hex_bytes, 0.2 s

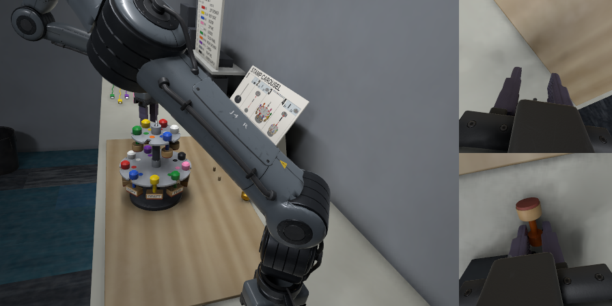R 121 524 322, 0 100 0, 94 0 34, 21. L -241 462 1038, 0 100 0, -48 0 -88, 40. Base. Camera 537, 5 48 88, 99 -11 0

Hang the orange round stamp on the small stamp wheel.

808806767800800800FFF800800800800800800932800800800
